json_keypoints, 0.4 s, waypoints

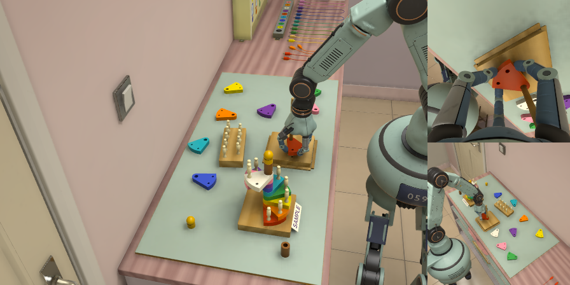R 21 -393 62, -3 -2 -100, -86 -51 4, 42, tips 0 -11 145, 33 20 146, -33 19 146. Base. Camera 1140 -315 978, -75 -24 -62, -25 96 -7
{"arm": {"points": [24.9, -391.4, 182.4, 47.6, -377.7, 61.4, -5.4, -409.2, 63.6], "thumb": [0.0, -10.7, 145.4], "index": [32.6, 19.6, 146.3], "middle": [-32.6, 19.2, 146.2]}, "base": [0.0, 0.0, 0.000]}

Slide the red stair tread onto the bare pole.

{"arm": {"points": [22.5, -391.4, 169.0, 41.0, -381.1, 48.6, 0.9, -405.1, 49.5], "thumb": [0.0, 10.7, 131.9], "index": [-1.5, 1.3, 130.3], "middle": [1.7, 1.8, 130.2]}, "base": [0.3, 0.2, 0.000]}
